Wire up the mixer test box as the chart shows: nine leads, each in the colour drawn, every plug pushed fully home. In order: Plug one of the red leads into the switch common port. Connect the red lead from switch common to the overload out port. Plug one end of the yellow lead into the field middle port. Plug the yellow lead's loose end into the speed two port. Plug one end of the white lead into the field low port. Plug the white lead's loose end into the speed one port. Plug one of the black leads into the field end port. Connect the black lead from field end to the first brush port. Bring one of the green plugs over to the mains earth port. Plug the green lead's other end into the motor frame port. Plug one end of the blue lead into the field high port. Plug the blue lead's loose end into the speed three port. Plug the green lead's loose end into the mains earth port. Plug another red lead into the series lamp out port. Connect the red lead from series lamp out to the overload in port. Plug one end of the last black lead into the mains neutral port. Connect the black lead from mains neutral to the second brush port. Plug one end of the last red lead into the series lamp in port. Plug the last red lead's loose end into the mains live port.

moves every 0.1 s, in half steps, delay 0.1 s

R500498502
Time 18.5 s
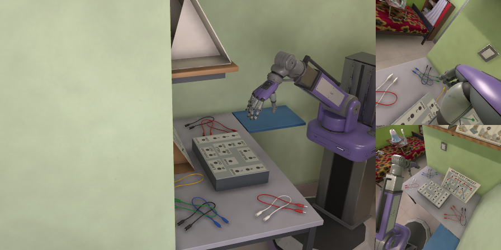C528 R576695634500600500420500440093t515490622i521603619m504605623r487605619l472601598e612659666

Rm500499500
Ri498500500m500485501r500493502l500498501
Ri496500500m500461494r500464501l501481507
Ri495500500m501443477r501442485l504457503
Rm502450466r503441464l509440481
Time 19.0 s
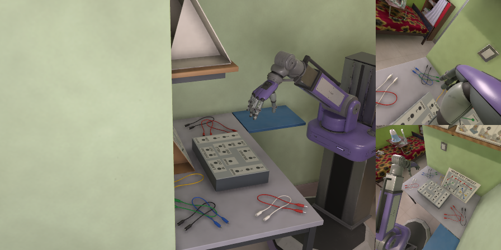C528 R576695634500600500420500440079t515490622i517603619m504565617r487568620l473580605e612659666

Rm502472471r504464462l509453467
Rm501490485r503485473
Rm501497494l502495489
Rm500499498r500499495l502499498
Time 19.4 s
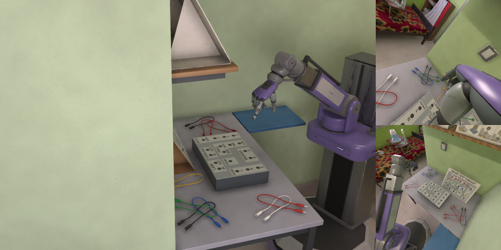C528 R576695634500600500420500440065t515490622i516603619m506537588r491532581l481533574e612659666

R500496502l501499497
R500486502r500500498l501499498e500488500
R500474502l501500498e500474502
R500462502l501500499e500462500
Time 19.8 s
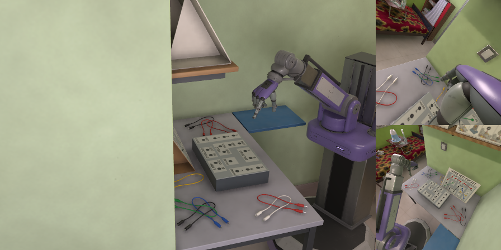C528 R575692634500600500420500440065t515490622i516603619m506536587r491532579l481532572e612656666

R500452502e500452500
R500446502e500448500
R502448502e500450500
R502450502e500452500
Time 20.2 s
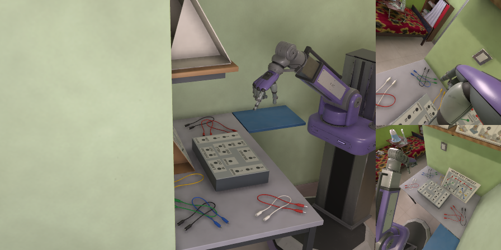C528 R576682634500600500420500440065t515490622i516603619m506536587r491532578l481532571e612646666

R500454502e500454502
R500454502e500454502
R500456502e500456502
R500454502e502454500
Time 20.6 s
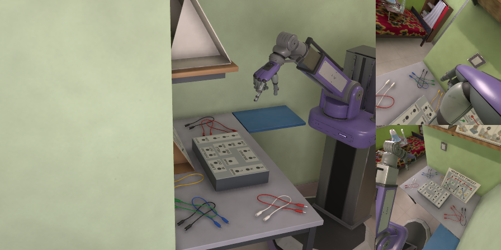C528 R576672634500600500420500440065t515490622i516603619m506536587r491532578l481532571e612637666

R500456502e500456502
R500456502e500456502
R500454502e500454502
R500452502e500454500
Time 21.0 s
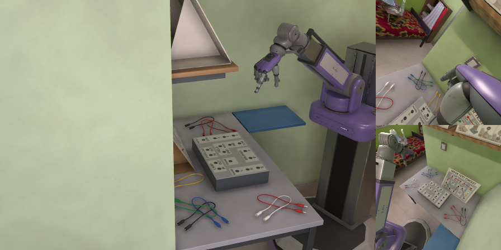C528 R576662634500600500420500440065t515490622i516603619m506536587r491532578l481532571e612627666

R500460502e500460500
R500460502e500460502
R500460502e500460502
R500466504e500466502
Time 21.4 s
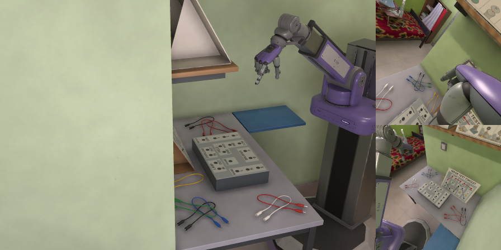C528 R575654634500600500420500440065t515490622i516603619m506536587r491532578l481532571e611619666

R502478502e502478500
hold
R500498502
hold
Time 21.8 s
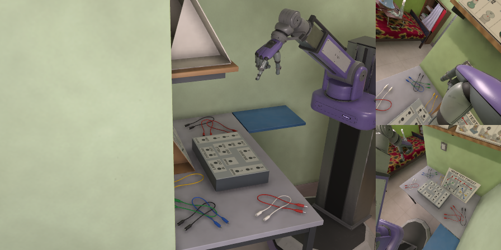C528 R576652634500600500420500440065t515490622i516603619m506536587r491532578l481532571e612617666

hold
hold
R489496513504496496500t500503500i500498501
R475500524511492491500t500506500i499495502
R460518538515490490500t500509500i499492502
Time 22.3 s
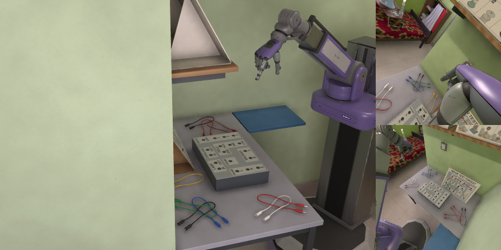C528 R573652636502600504422504438061t515493622i516601619m506536587r491532578l481532571e608615667

R451542547519488488500t500510500i500491502
R442560556519488488500t500509498i500491500
R437570562519488490500t500511491i500491494
R437574564519490492500t500511487i500491489
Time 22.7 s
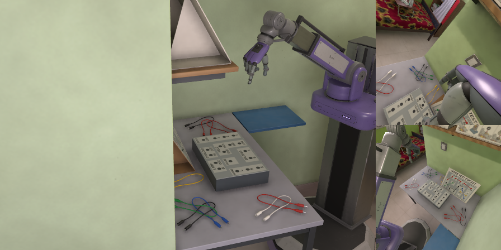C528 R562664647510598517428519433041t515506619i515589620m506536587r491532578l481532571e593621671

R437576562517490492500t501509488i501491486
R437576562517488492500t501508492i501491490
R437578562519488492500t501509495i501490495
R439578560519488492500t501510496i501490498
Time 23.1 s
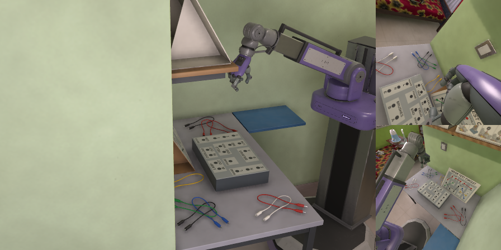C528 R551678658514595529434530431025t516517607i516578606m506536587r491532578l481532571e578633676

R440578558519486492500t501510498i501494499
R444572555519486494500t501504499i501494499
R453566547519488494500t500502500
R464554538517490496500
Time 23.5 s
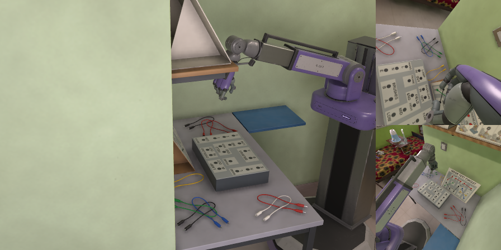C528 R539694670516589542443544430011t517526604i518569605m506536587r491532578l481532571e565645679

R475542528512490497500t500502500i500499500
R486522515506494499500t500500499i500497499m500500499r500499499l501500499
Ri500500501m500501500l501500500
Rt500500499i500499500
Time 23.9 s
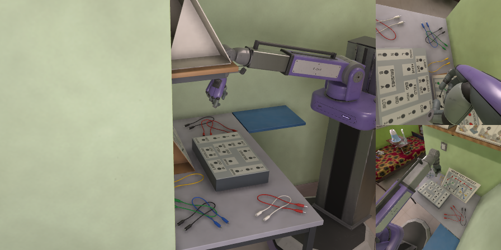C528 R534701675516585550448550431009t517527604i518566605m506536586r492531578l482532571e560650680

Rt500501500i500501500
hold
R502498502
hold
R502496504m500499500
hold
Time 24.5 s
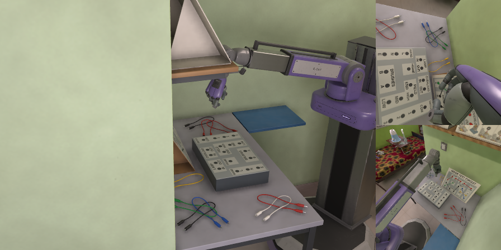C528 R534701675516585549448550431009t517528604i518567605m506537587r492531578l482532571e560649680

hold
hold
R515496488496498502500t501501500
R531496473490498503500t500503499i500497499m500500499l501500499
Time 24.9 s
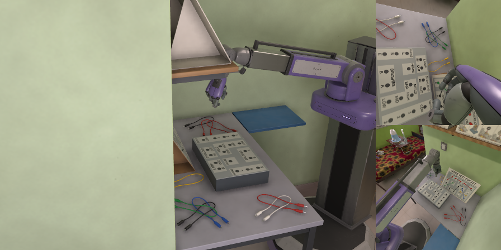C528 R535701674516586549448549430008t517528604i518567605m506536587r492531578l482532571e561649680

R549508457486496503500t500501500i500499500m500501500l501501500
R562526444484496502500t500501500i500498500m500500499
R571542433484494500500t501505499i501494498m500499497r500500497l501500498
R576550427484494500500t500499500i500499500m500500501r500501500l500500501
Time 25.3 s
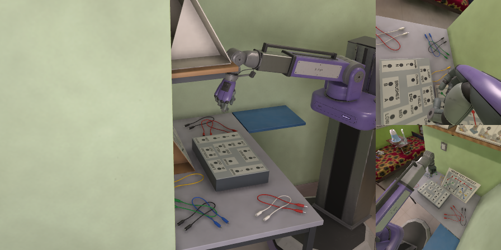C528 R547705663513591540450541424004t518531603i518564604m506536585r492531577l482532570e573654676

R578554424484496500500t500499501r500500501l500500501
R578556424484496500500m500501502
R578558426484496500500
R578560426484494500500
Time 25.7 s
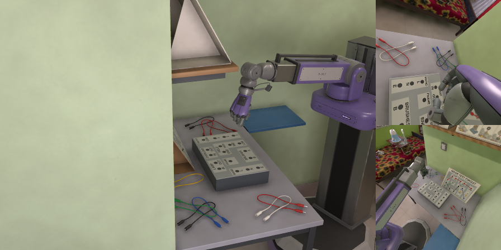C528 R562717647511594531452532418005t518530604i518565605m506536587r492531578l482532571e588665668

R576562425484494500500
R574560427484496500500
R576562427486496499500
R576566427486494499500
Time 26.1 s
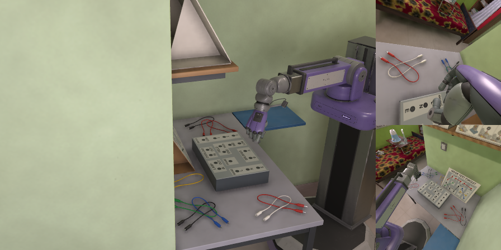C528 R578730631510597522455524414005t518530604i518565605m506536587r492531578l482532571e602676661

R572568429484494498500
R571568431484494498500
R571572431484494498500
R569574433484494498500
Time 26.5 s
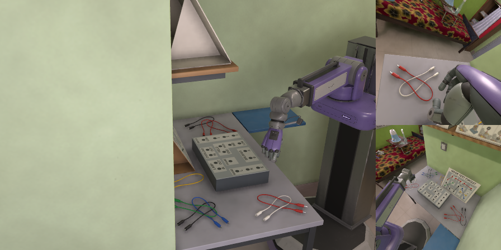C528 R593745616510599513459516410006t518530604i518565605m506536587r492531578l482532571e613689653

R565580434482494498500
R561584440482494498500
R549588453484494498500
R536586465488494499500
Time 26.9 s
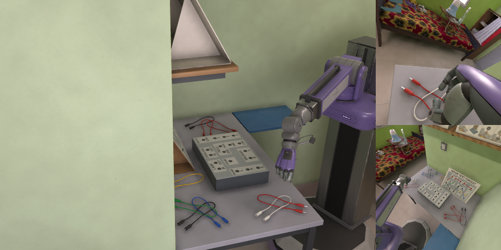C528 R606765602511599502464506407006t518530604i518565605m506536587r492531578l482532571e622705648

R520574480492496499500
R511558491
R504532498
hold
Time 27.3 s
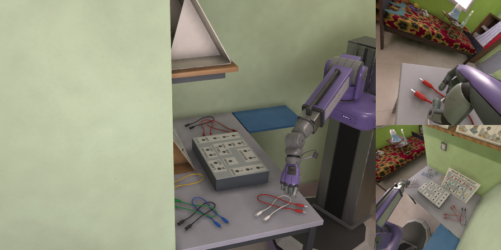C528 R608775600511599500465504406006t518530604i518565605m506536587r492531578l482532571e624716646

R498500502
hold
R500498502
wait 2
R498498502
hold
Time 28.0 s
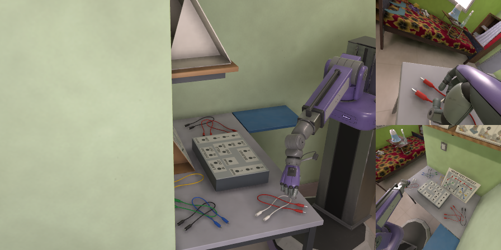C528 R608775600511599500465504406006t518530604i518565605m506536587r492531578l482532571e623716646

hold
hold
R508510499
R519522494500502500500
R527532493
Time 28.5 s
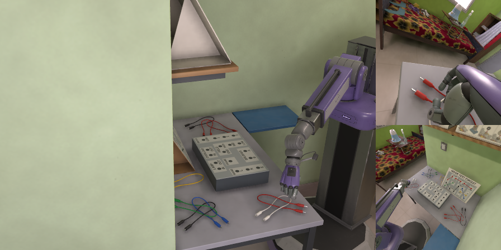C528 R609776599511599500465504406006t518530604i518565605m506536587r492531578l482532571e625718645

R527536493500504500500
R521532494
R510524499
R504512500
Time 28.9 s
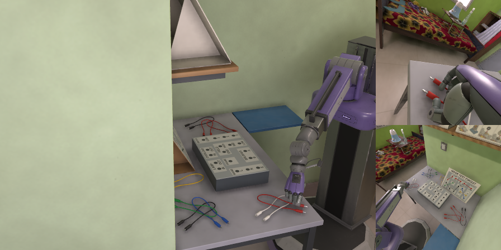C528 R614784597511599500463504407006t518530604i518565605m506536587r492531578l482532571e628723644

hold
R500500502
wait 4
R500500502
R500502502
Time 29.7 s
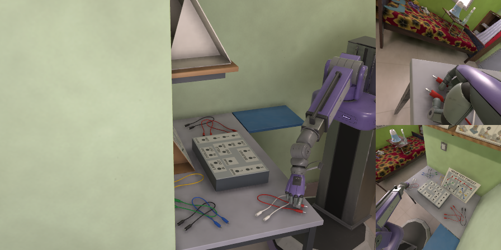C528 R614785597511599500463504407006t518530604i518565605m506536587r492531578l482532571e628724644

R500502502
R500502502
R500502502
R500504502
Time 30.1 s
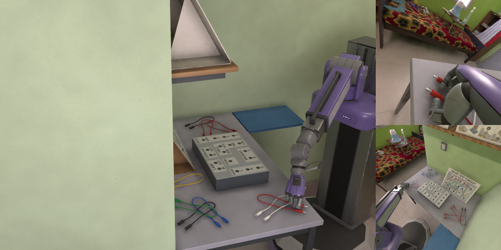C528 R614785597511599500463504407006t518530604i518565605m506536587r492531578l482532571e628725644

R500504502
R500502502
R500498502
hold
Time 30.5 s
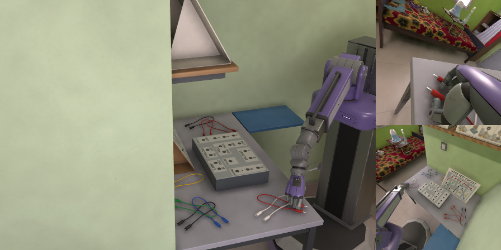C528 R614786597511599500463504407005t518530604i518565604m506536587r492531578l482532571e628725644

hold
hold
hold
Ri500501501
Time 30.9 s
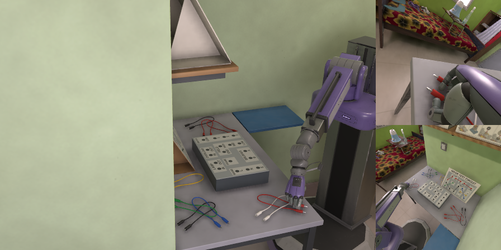C528 R614786597511599500463504407006t518530604i518565605m506536587r492531578l482532571e628725644

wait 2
R498502502
R498506502498500500500t500501500i500499501
Rt500505500i500496500
Ri500496500
R500504504i500496500
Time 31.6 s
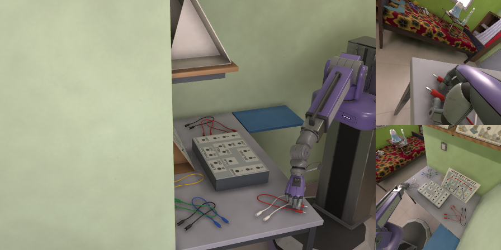C528 R614786597511599499463503407001t518533604i519562604m506536587r492531578l482532571e628726644

Rt500502500i501496500
Rt500502500i500499500
Rt500499499m500500499r500500499
Rt500501498i500497498m500499496r500499497l501500497
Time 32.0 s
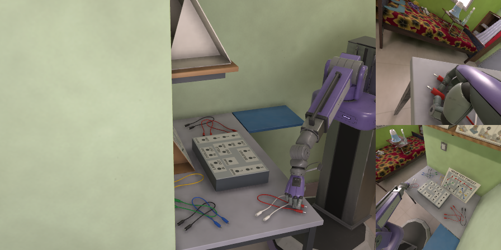C528 R614786598511599499463503407000t518535604i519559603m506536587r492531578l482532571e628726644

Rt500504498i501495498m500498496r500499496l502499496
Rm500498496r500499496
Rt500505498i501495498m500498496r500499496l502500496
Rt500505498i501494498m500498496r500499496l502500496
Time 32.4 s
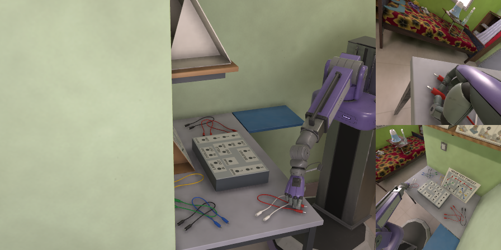C528 R614786598511599499463503407000t518536603i519558603m506534582r492530574l483531566e628726644

Rm500499496r500499496l501499496
Rm500499496r500499496l500499496
Ri501494497m500499496r500499496l500499496
Rm500499496r500499496
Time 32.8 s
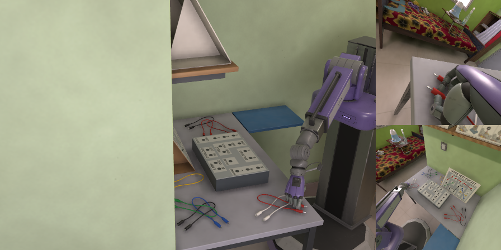C528 R614786598511599499463503407000t518537603i519558603m507533577r492529569l483530560e628726644

Rm500499496r500499496l501501498
hold
R500498500t501508496i502491495m500500497r500501498l500501500
R500490500t502513492i503486491m500501499
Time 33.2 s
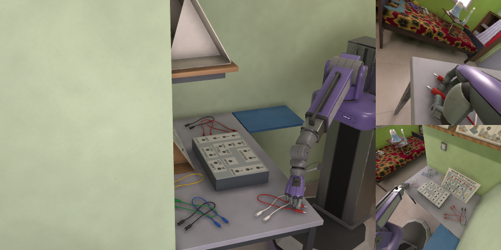C528 R614786598511599499463503407000t518537603i521558603m507532572r492528566l483531558e628726644

R500476500t502516490i503484488m500501499r500501498
R500458502t502517489i502483488m500500499r499500497
R500442502l501500499
R498420500500498502500t502518488m500500499
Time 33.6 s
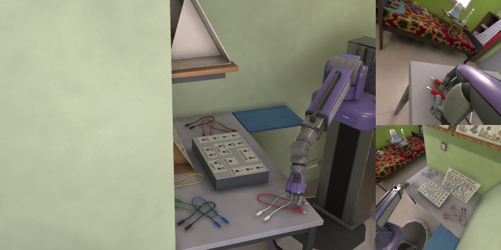C528 R614779597511599499463503407000t518537604i520556603m507532571r492529565l483531557e629719645

R498400498502496504500
R500386496501494506500
R501378494503492508500
R499374492503492512500
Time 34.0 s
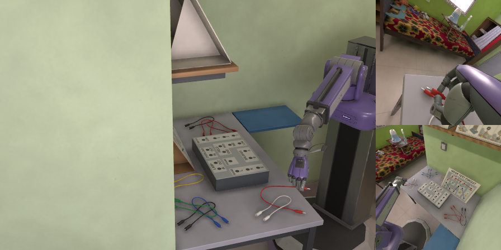C528 R614753596505600501468503405000t517537604i520556603m507532570r492528565l483531556e630701644

R499374492503490512500
R499374492503488514500
R499374490503488514500
R499372490503488514500
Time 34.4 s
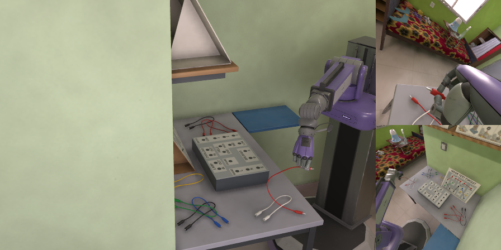C528 R613730594496600503474502404000t517537604i520556603m507532570r492528565l483531556e632680642

R499374490501490514500
R499372492501490514500
R499372492501490512500
R499374492501492508500
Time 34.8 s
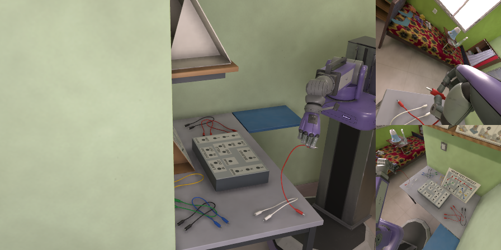C528 R613705592486599503481500402000t517537604i520556603m507532570r492528565l483531556e634660640

R497374494499496506500t503518487i503485490r500501498l500500501
R492374499500498504500
R480384514
R458404540500502500500
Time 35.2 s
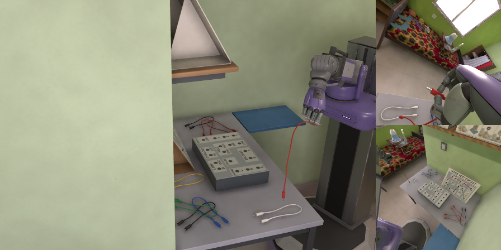C528 R610677593483599502482499402000t517537604i519556603m507532570r492529564l483531557e633639639

R439432566500506500500
R425466585500512500500
R420488594502516500500
R418496596502522500500
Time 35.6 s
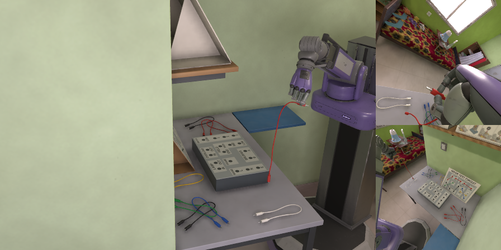C528 R595671610484599504474500404000t517537604i519556603m507532570r492529564l483531557e623632651

R415494598500528500500
R415490598500530500500
R417486598502532500500
R418484596502534502500
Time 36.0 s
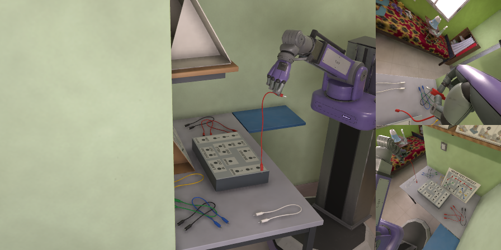C528 R578669630486599507454500411000t517537604i519556603m507532570r492529564l483531557e613631665

R418486596502534502500
R415492598502534502500
R415496598502530500500
R415500598502528500500
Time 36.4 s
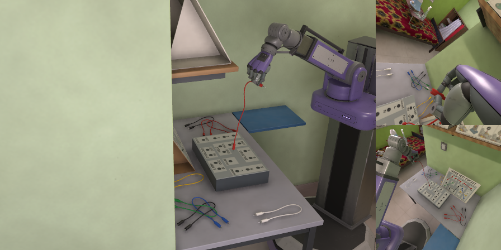C528 R564667647487599510437500422000t517537604i519556603m507532570r492529564l483531557e604629677

R418514594502524502500
R431546581502518502500
R447576565t504518486
R463602544504500504500
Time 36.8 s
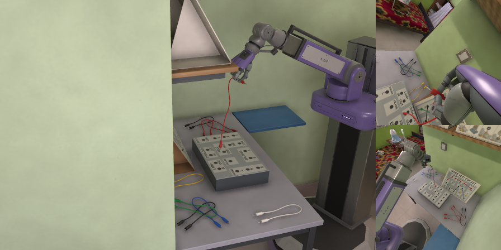C528 R550675663489599512428500431000t518537604i519556603m507532570r492529564l483531557e594636688

R472616535509490509500
R470616535514478516500
R463606544516468522500
R454598558519458528500
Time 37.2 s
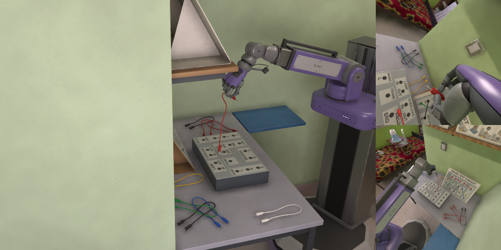C528 R543698671478596517438500421000t519537604i519556603m507532570r492529564l483531557e591655694

R447590565519454534500
R445582569518452536500
R445576569516450538500
R444576571512450539500
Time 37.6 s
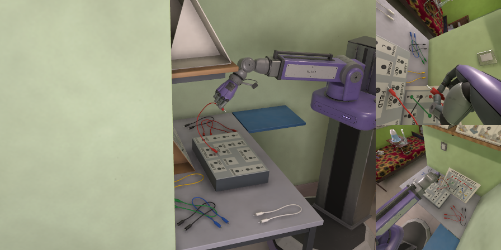C528 R530715684449585517468500405000t520537604i519556603m507532570r492529564l483531557e586673708

R444580571508452539500
R446586571506454539500
R447590567502460534500
R449598565501466528500
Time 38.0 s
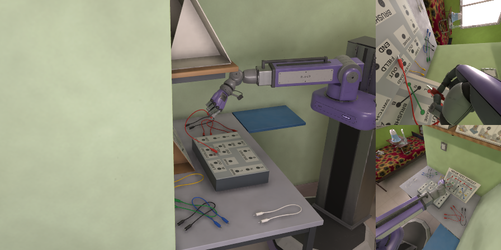C528 R517735699425566497503499400000t520537604i519556603m507532570r492529564l483531557e577693726

R454600556500476520500
R468598539501486512500
R479590524
R493574511
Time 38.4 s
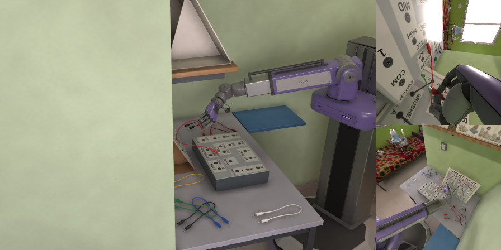C528 R510754706421560490512500401000t520537604i519556603m507532570r492529564l483531557e569713736

R500552504
R502526500
hold
hold
